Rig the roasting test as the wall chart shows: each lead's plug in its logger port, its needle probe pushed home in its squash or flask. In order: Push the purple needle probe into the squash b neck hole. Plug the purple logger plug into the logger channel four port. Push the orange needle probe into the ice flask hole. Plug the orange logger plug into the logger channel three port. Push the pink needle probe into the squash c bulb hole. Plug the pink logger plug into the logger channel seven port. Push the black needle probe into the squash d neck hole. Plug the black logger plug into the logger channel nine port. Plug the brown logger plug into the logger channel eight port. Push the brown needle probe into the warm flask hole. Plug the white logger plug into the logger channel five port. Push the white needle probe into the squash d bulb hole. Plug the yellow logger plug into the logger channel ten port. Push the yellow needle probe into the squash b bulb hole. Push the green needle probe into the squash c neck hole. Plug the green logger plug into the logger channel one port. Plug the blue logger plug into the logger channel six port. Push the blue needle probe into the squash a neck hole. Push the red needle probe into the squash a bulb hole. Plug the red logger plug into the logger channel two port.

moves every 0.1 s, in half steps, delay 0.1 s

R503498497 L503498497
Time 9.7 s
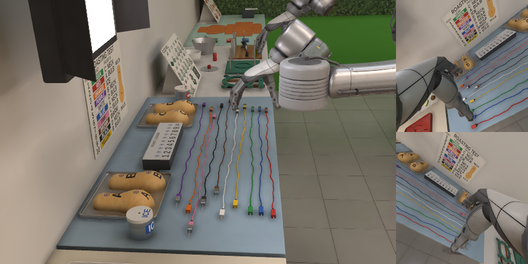C524 R575617687500600500401500515104t509490633i525612635m507613635r489613631e678524688 L542628575500600500599500486104t509510633i525388635m506387635r489387631e556581482

Li499500500m500502500
Li497500500m499521498r499511501
Li494500500m498547484r499545493
L501498498i493500500m500557458r500563468
Lm501539455r501551444
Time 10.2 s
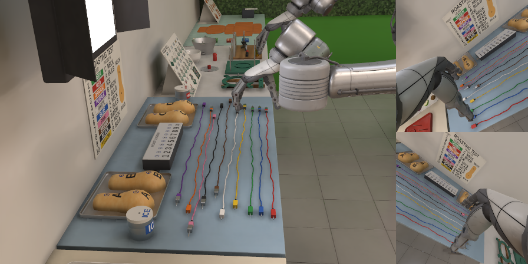C524 R575617687500600500401500514104t509490633i525612635m507613635r489613631e678524688 L542628575500600500599500486087t509510633i520388635m505426625r487421628e556581482

Lm502515469r502522452
Lm501504488
Lm500501493r500500492
Lm500500495
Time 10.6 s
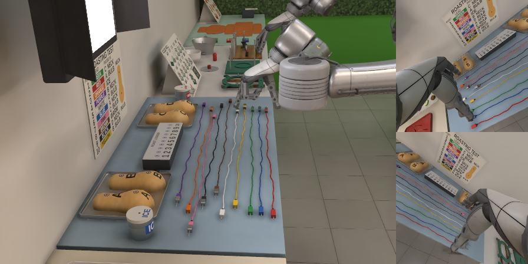C524 R575617687500600500401500515104t509490633i525612635m507613635r489613631e678524688 L542628575500600500599500486073t509510633i517389635m507453585r489457574e556581482

Ri499500500m500498500
Ri497500500m499479498r500489501
Ri494500500m498453484r499455493
Ri493500499m500443458r499437468
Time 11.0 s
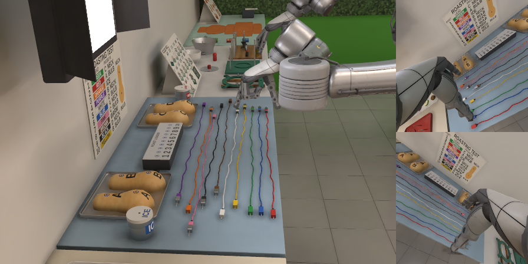C524 R575617687500600500401500515103t509490633i524612635m506606635r489610632e678524688 L542628575500600500599500486073t509510633i517389635m507453580r489457571e556581482

Rm501461455r500449443
Rm502485469r500478451
Rm501496488r501496479
Rm500499493r501500494
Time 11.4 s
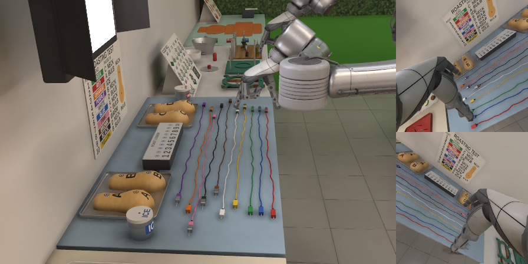C524 R575617687500600500401500515074t509490633i517612634m506548588r488543578e678524688 L542628575500600500599500486073t509510633i517389635m507453580r489457571e556581482

Rm500500495r501501497
hold
hold
R503496497t500503501i499495502e499508508 L503496497t500497501i499501501
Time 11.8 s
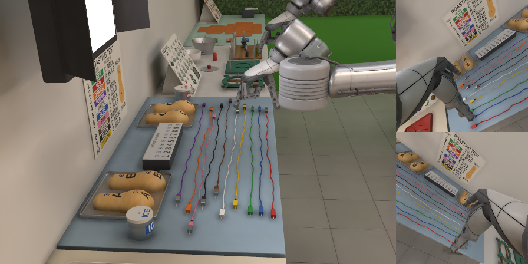C524 R575617687500600500401500514074t509490633i517612634m507547580r489544572e678524688 L542628575500600500599500486073t509510633i517389635m507453580r489457571e556581482

R503494497t501506501i500490502e502512511 Lt501494501i500505501
Rt502509501i500487501 Lt502491501i500508501
Rt502510500i500489500 Lt502490500i500509500
Rt502509499i500491499 Lt502491500i500510500
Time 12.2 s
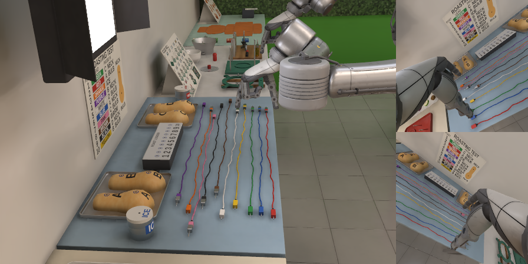C524 R575616687500600500401500514062t510497634i516601636m507547580r489544571e679525689 L542627575500600500599500486064t510504634i516395636m507453580r489457571e556581482

Rt502509500i500491500 L501498496t502491500i500510500
Rt502509500i500490500 Lt502491500i500510500
Rt502510500i500490500 Lt502490500i500510500
R503496497t502510500i500490500 L503496497t502490500i500510500
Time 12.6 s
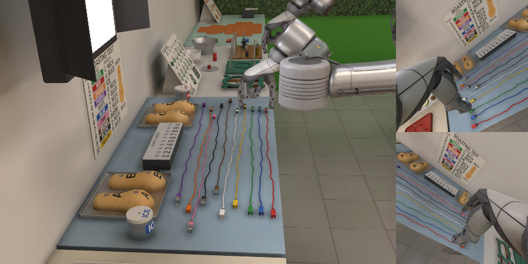C524 R575616687500600500401500514043t512509634i516589636m507547580r489544571e679525689 L542627575500600500599500486045t512491634i516408636m507453580r489457571e556581482

R506494496t502510500i500490500 L504496495t502491500i500510500
Rt501508500i500489500 Lt502492500i500511500
Rt501507500i500495500 L503498497t501493500i500511500
Rt501508500i500495500 Lt501492500i499506500
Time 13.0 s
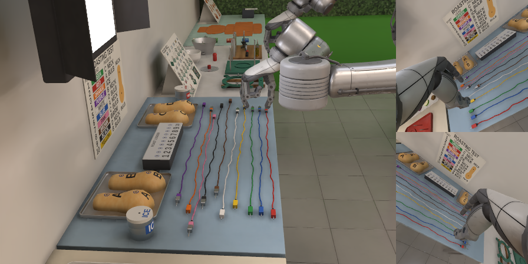C524 R575616687500600500401500515025t514521634i516576636m507547580r489544571e680525689 L542627575500600500599500486027t514480634i517421636m507453580r489457571e556581482

Rt500499500i500497499 Lt501495500i500502499
Rt501512497i502482495m500500498r500500498 Lt500492498i501512497m500500499r500500499
R503498497t500501500i499499500m500500501r500499500 Lt500501500i500502500m500500501r501500500
Rt500502501m500500501 Lt500499501m500500501
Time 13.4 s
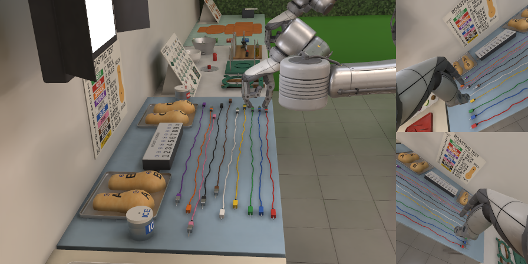C524 R575616687500600500401500515014t515527633i517567634m507547579r489544571e679525689 L542627575500600500599500486014t515472634i517430635m507453580r489457571e556581482

Rt499498501i499506502r500500501 Lt500493499i500505499m500500499r500499500 B505499500
Rt501515497i502486496m500500498r500501498 Lt502478494i503520493m500500496r500500497 B514496501
Rt500502500i500501500m500500499r500501500 Lt500499500i500497500m500500501r499500500 B524492502
Rr500500501 Lt499507502m500500502r500500501 B533489502
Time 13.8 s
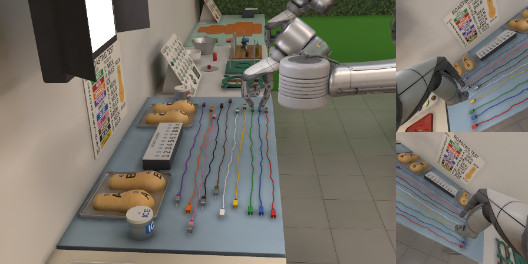C524 R574615687500600500401500514008t516532633i517565634m507547580r489544571e677525690 L541626575500600500599500486000t517462632i518440633m507453578r489456570e554581483

Rm500500501 B542487502
Li499496501 B548485502
B551484503
B552483503
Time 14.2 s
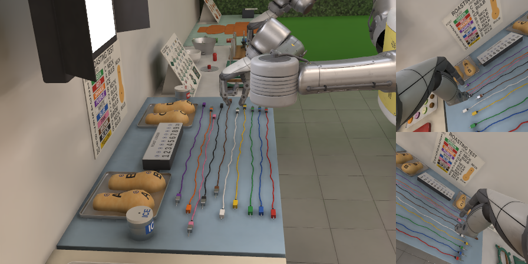C524 R556616695500600499401500514011t515531634i516570635m507547580r489544572e660525698 L524627583500600500599500486011t515469634i517430635m507453580r489456571e539581490

B551484503
B547485503
B542487503
B534490502
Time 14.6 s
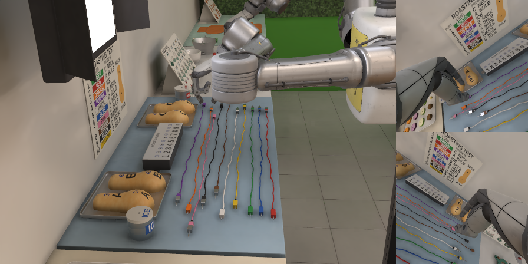C524 R532616704500600499401500513012t515531634i516570635m507547580r489544572e635524708 L502627592500600500599500487012t515469634i516429635m507453580r489456571e516581500

B524493501
B513496501
hold
hold
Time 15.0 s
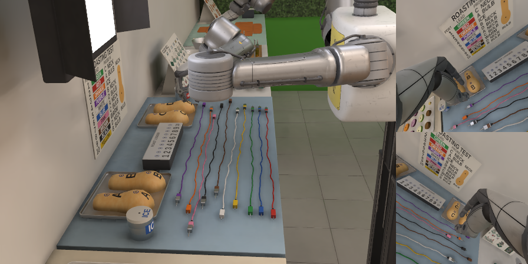C524 R523616708500600499401501512012t515531634i516570635m507547580r489544572e629524711 L493627595500600500599499488012t515469634i516429635m507453580r489456571e510581502

hold
hold
hold
hold
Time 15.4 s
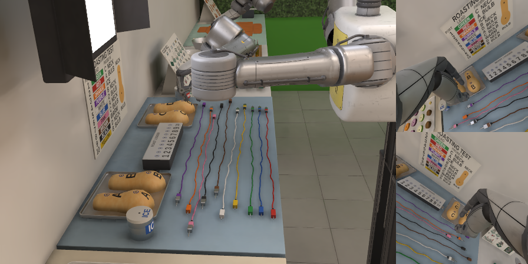C524 R524616707500600500401500512012t515531634i516570635m507547580r489544572e628525711 L494627594500600500599500488012t515469634i516429635m507453580r489456571e510581502

hold
hold
L503498497
L503508499498500499500
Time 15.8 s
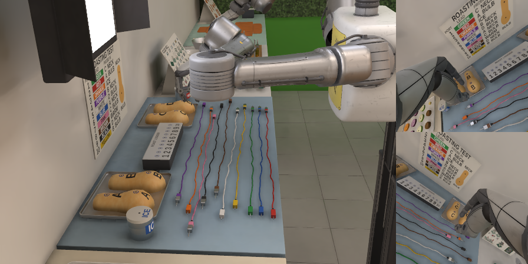C524 R524616708500600500401500512012t515531634i516570635m507547580r489544572e628525711 L494627595500600500599500488012t515469634i516429635m507453580r489456571e510581502

L500534500489500496500e495506519
L498566499479500494500e493502536
L499594497468502494500e489502552
L499618487457502495500e489506569
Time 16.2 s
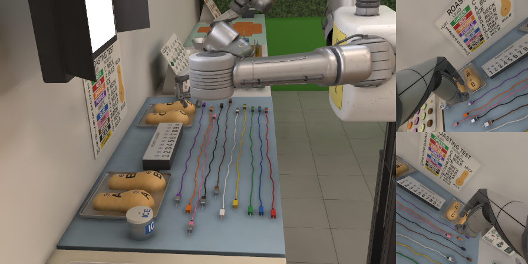C524 R524616707500600500401500512012t515531634i516570635m507547580r489544572e628525711 L493634594503600492599496488012t515469634i516429635m507453580r489456571e509581506

L495628473449502498500e491502582
L489630455444502502500e495506588
L479616441441502508500e499508589
L472598432443504511500e502506586
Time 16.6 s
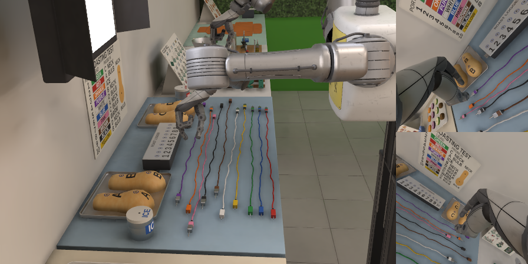C524 R524616708500600500401500512012t515531634i516570635m507547580r489544572e628525711 L491663586503588452599490489012t515469634i516429635m507453580r489456571e507583526

L464570431448504515500e506500581
L462546435453504517500e506502570
L465524446464504516500e508502554
L473510462476504512500e506500536
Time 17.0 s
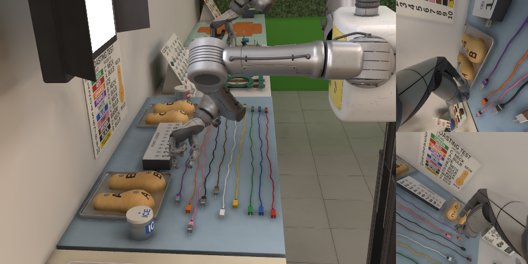C524 R524616708500600500401500512012t515531634i516570635m507547580r489544572e628524711 L483676572494564424599497490012t515469634i516429635m507453580r489456571e509583541

L486502480487502506500e504500523
hold
L501498496
hold
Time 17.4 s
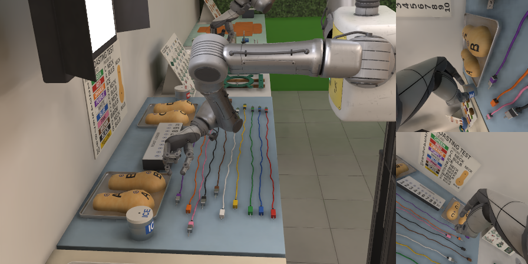C524 R524616707500600500401500512012t515531634i516570635m507547580r489544572e628525711 L480677568491558419599500489012t515469634i516429635m507453580r489456571e509583543

hold
R503498499
R500500513502500501500
R495504537507502505500e500528523
R488510566512504507500e504550540
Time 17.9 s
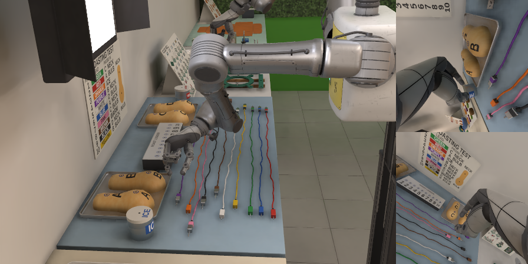C524 R523616710500600501401500513012t515531634i516570635m507547580r489544572e629526713 L480677568491558419599500489012t515469634i516429635m507453580r489456571e509583543

R484520599521504508500e504570553
R484536624527504508500e501588560
R485556637532506506500e497608565
R487580643537508503500e490626567
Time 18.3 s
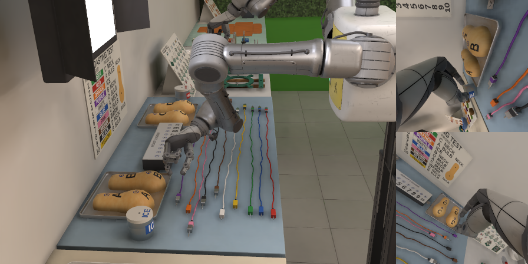C524 R520622733495599516401493515012t515531634i516570635m507547580r489544572e629542724 L480677568491558419599500488012t515469634i516429635m507453580r489456571e509583543

R489600639543506499500
R487616621547502494500e468646552
R483628598548500490500e457648540
R473628567550494491500e443644526
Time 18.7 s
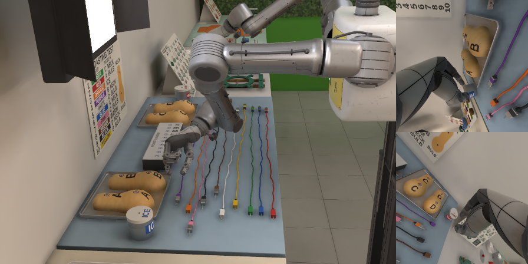C524 R517644762499590544402491515012t515531634i516570635m507547580r489544572e624570734 L480677568491558419599500488012t515469634i516429635m507453580r489456571e509583543

R469622538551490489500e439634514
R464608512547486488500e435618502
R460590492542484490500e436604493
R462568482536484494500e448584489
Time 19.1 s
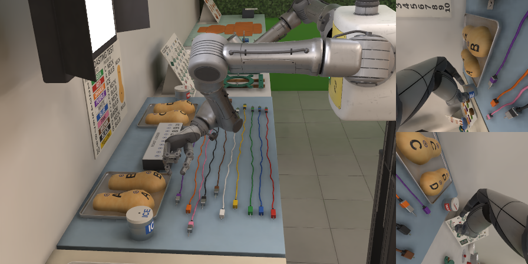C524 R510668771502571571400497506012t515531634i516570635m507547580r489544572e612594736 L480677568491558419599500488012t515469634i516429635m507453580r489456571e509583543

R472546479527488495500e459560489
R483528483518492498500 L503498499
R491510490509496499500
hold
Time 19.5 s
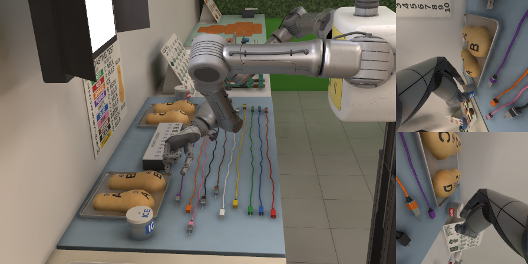C524 R504677768499558581400500499012t515531634i516570635m507547580r489544572e607602734 L480677568491558419599500489012t515469634i516429635m507453580r489456571e509583543

hold
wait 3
R501494498
hold
hold
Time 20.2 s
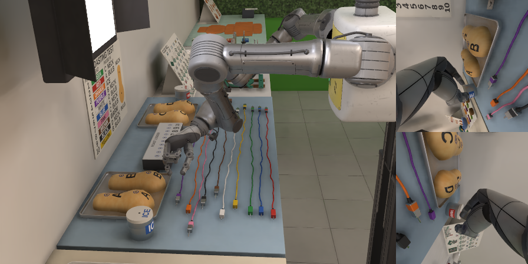C524 R504677768498557582400500498012t515531634i516570635m507547580r489544572e606602734 L480677568491558419599500489012t515469634i516429635m507453580r489456571e509583543

hold
R503514499500502500500 L501512496
R504534500500504500500 L501526496
R505556498500506500500 L501540498
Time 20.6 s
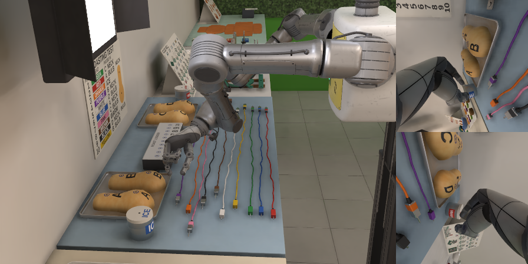C524 R504679768499557582400500499012t515531634i516570635m507547580r489544572e605605733 L480679568491558419599500489012t515469634i516429635m507453580r489456571e509585543

R505566498502506501500 L501544498499502502500
R505562498502496501500 L503548499
R507548498501484503500e503528493 L503546499
R507530498499472502500 L503546497
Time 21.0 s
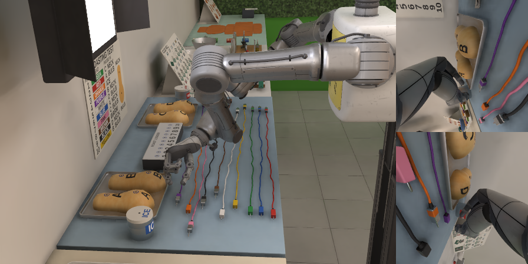C524 R504692769499557582400500499012t515531634i516570635m507547580r489544572e604614731 L479689568490557418599500488012t515469634i516429635m507453580r489456571e510594545

R509516499500464500500 L501546496
R509510499500464500500 L503542497e507554492
R507512498500472500500 L501532496e506548489
R507512498 L500518496
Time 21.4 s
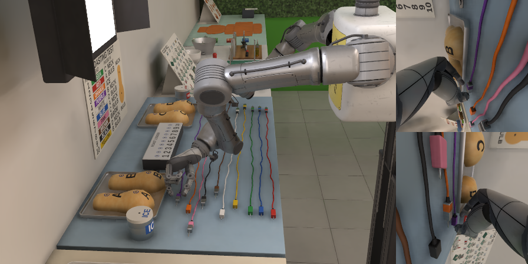C524 R505696768482556581402500478012t515531634i516570635m507547580r489544572e609614732 L480697568490557418599500488012t515469634i516429635m507453580r489456571e511601545

R505510498500500500500
R506504496500518500500
R506498496499530502500
R506498496500536500500
